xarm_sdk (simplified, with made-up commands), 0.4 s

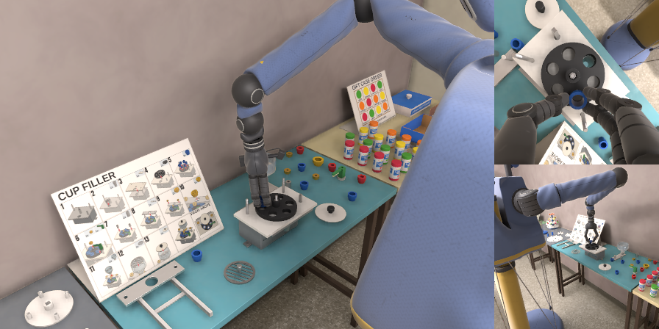R 663 -113 158, -10 -9 -99, -70 71 1, 21, tips 0 -23 176, 15 20 178, -15 21 178. Base. Camera -128 696 961, 62 -59 -52, -69 -72 -1
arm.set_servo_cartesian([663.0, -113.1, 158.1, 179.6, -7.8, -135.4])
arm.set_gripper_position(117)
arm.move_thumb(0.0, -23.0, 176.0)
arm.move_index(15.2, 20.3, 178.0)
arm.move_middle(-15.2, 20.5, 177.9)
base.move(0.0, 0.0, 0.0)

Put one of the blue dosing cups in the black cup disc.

arm.set_servo_cartesian([664.7, -111.9, 150.7, 179.6, -7.8, -135.4])
arm.set_gripper_position(35)
arm.move_thumb(0.0, -7.1, 170.1)
arm.move_index(15.2, 7.5, 173.8)
arm.move_middle(-15.2, 7.7, 173.1)
